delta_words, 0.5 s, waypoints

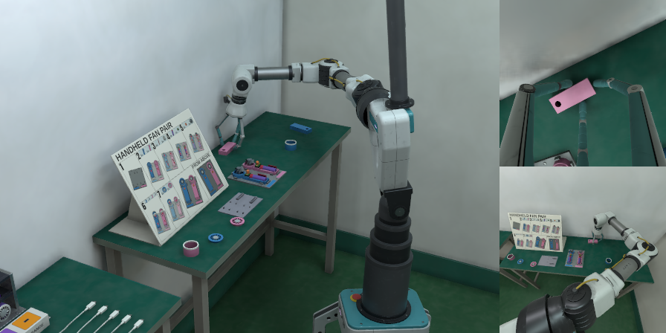R -83 1079 2402, -18 98 11, 98 16 13, 49, tips 0 -31 199, 27 16 199, -27 15 199. Base. Camera 1097, 0 44 90, 100 0 0

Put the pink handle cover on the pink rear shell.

R down 1 tipaway 0 close 8t500505500i496497500m503498500 B500500500
